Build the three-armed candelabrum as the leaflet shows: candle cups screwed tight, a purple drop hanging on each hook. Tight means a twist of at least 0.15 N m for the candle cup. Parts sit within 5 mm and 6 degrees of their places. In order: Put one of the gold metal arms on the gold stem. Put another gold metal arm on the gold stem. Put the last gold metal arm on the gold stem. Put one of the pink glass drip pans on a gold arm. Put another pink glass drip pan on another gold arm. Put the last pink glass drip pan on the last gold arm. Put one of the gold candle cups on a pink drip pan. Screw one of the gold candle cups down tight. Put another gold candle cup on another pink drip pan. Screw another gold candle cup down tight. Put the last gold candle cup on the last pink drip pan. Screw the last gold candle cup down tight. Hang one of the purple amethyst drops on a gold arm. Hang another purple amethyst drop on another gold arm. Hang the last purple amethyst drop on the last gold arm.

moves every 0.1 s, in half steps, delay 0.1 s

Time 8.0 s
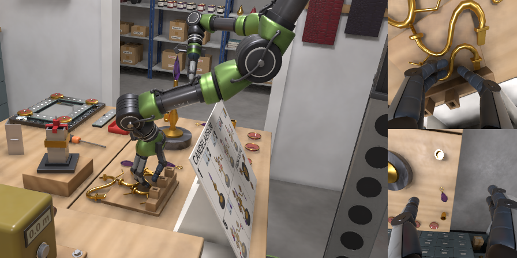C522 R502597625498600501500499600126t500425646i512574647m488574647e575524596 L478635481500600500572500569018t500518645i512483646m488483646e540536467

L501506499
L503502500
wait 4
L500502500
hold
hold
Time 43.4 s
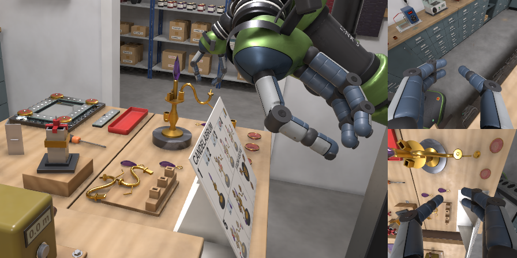C522 R516572545495600500598505481034t500474646i512525647m488525647e585544476 L538526333556554437419521446022t500520646i512481647m488481647e597534377

R533508599485560484500
R527522581488550487500
R522534558492536488500
R512530532
R509516513500508497500
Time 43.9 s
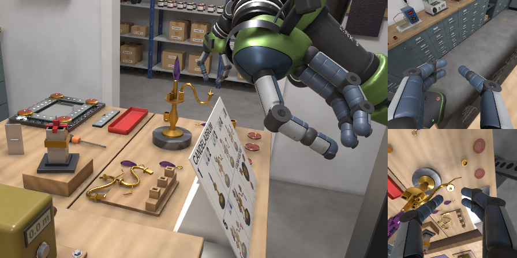C522 R521577561503600491586493450034t500474646i512525647m488525647e579543486 L538526333556554437419521446022t500520646i512481647m488481647e597534377

hold
hold
R501498499
hold
hold
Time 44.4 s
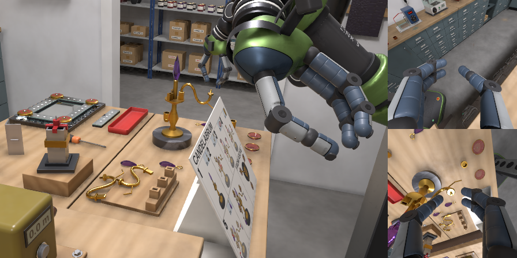C522 R521577561503600492586493449034t500474646i512525647m488525647e579543486 L538526333556554437419521446022t500520646i512481647m488481647e597534377

hold
R497510497
R493524493
R491538490
R492542491
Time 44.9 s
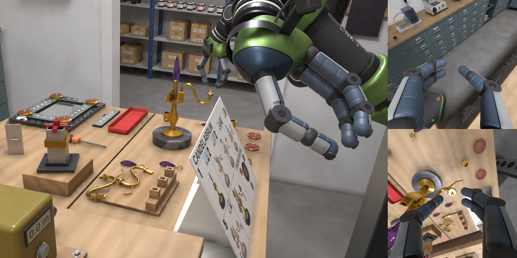C522 R520581561503600492586493449034t500474646i512525647m488525647e579543485 L538526333556554437419521446022t500520646i512481647m488481647e597534377

R495540494
R499534496
R503526497
R504518499
hold
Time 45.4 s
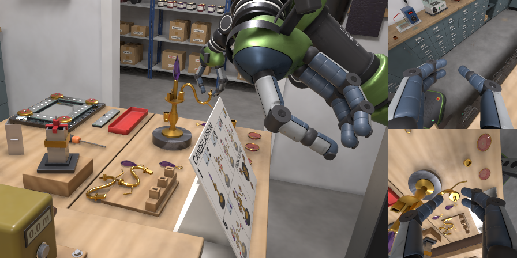C522 R519588560503600492586493449034t500474646i512525647m488525647e580543484 L538526333556554437419521446022t500520646i512481647m488481647e597534377

R503502500499502501500
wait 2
R501498499500500500500
hold
Rt500505500i500495500m500495500
hold
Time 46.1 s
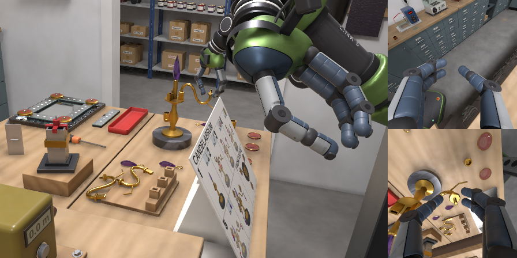C522 R519588560503600491586493449034t500474646i512525647m488525647e580543484 L538526333556554437419521446022t500520646i512481647m488481647e597534377

Rt500505500i500495500m500495500
Rt500505500i500494500m500494500
Rt500505500i500495500m500495500
Rt500505500i500494500m500494500
Rt500505500i500499500m500497500
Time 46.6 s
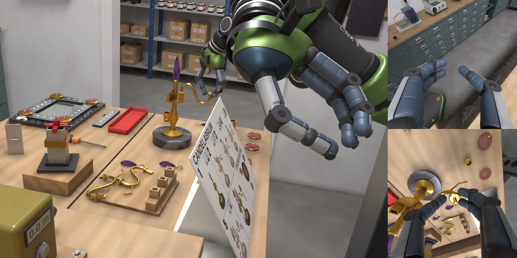C522 R519588560503600491586493449019t500482646i512518647m488517647e580543484 L538526333556554437419521446022t500520646i512481647m488481647e597534377

Rt500505500m500500499
Rt500503500
Rt500508497i500490497m500491497
Rt500515492i500483493m500483494
Rt500521488i500478491m500478492
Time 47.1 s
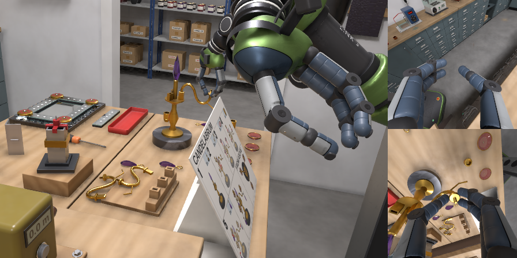C522 R519588560503600491586493449013t500486645i512517647m488516647e580543484 L538526333556554437419521446022t500520646i512481647m488481647e597534377

Rm500481492
hold
Rt500518491i500482493m500485494
Rt500514494i500485495m500489496
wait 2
R504498507500494500500t500514494i500485494
R505498517501488501500
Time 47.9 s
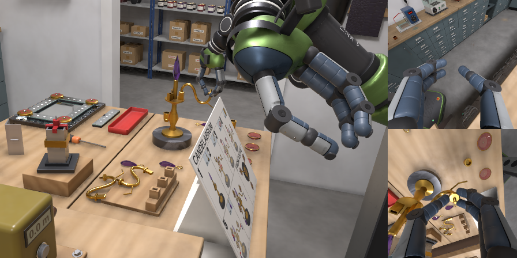C522 R519588560503600491586493449011t500487644i512516647m488514646e580543484 L538526333556554437419521446022t500520646i512481647m488481647e597534377

R507498529501480501500
R507498534501476501500
R506498543500474500500t500516493i500483494m500486495
R503500548500472500500t500518491i500481492m500484493
R500500548501472501500t500520490i500479491m500482492
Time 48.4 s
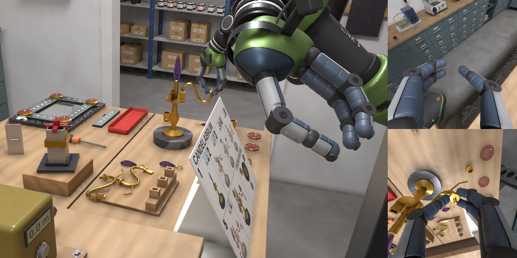C522 R520588566505600492593493464011t500488644i512517647m488514647e577542491 L538527333556554437419521446022t500520646i512481647m488481647e597534377

R499500547501472501500
R495498539501476501500t500518491
R496498531501482501500
R496498520
R497498511
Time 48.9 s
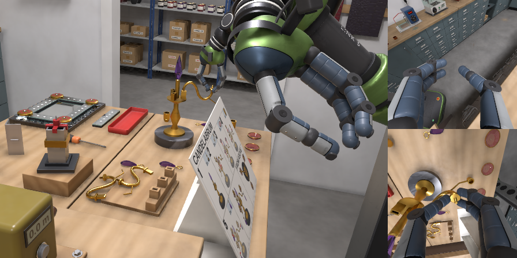C522 R520588574506600493597493479010t500488644i512517647m488514646e574540498 L538526333556554437419521446022t500520646i512481647m488481647e597534377

hold
hold
hold
hold
R501498499500500500500
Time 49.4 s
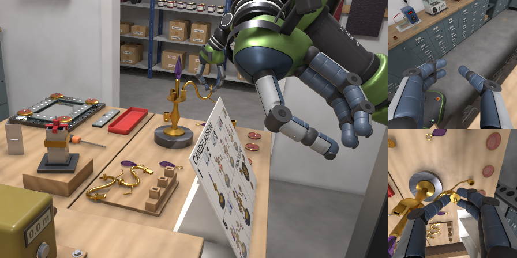C522 R520588575506600493598493479010t500488644i512517647m488514646e574540498 L538526333556554437419521446022t500520646i512481647m488481647e597534377

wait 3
R503498500
hold
R503498500500500500500
hold
Rt500515493i500482493m500486494
R503498497t500506498i500493498m500494498
Rt500499500i500501500m500501500
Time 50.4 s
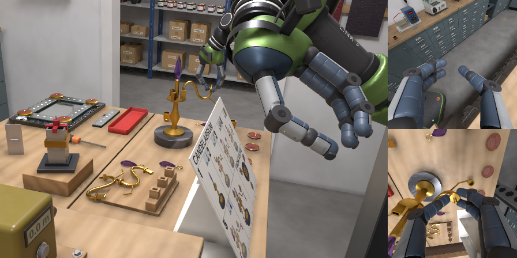C522 R520588575506600493598493480013t500486644i512517647m488515646e574540499 L538526333556554437419521446022t500520646i512481647m488481647e597534377

Rt500498500i500502500m500502500
Rt500497500i500503500m500503500
Rt500497500i500504500m500504500
Rt500490500i500508499m500510500
Rt500491501
Ri500504500m500506500
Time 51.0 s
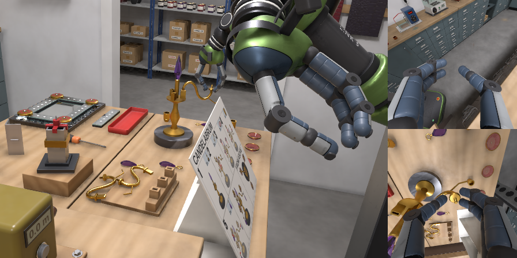C522 R520588575506600493598493480029t500478645i512524646m488523647e574540498 L538526333556554437419521446022t500520646i512481647m488481647e597534377

Rt500497501i500501500m500502500
Rt500498500
R501498499i500499500
R499496499500500503500t500499500
R499490499
R500480500
R503466500500500500500
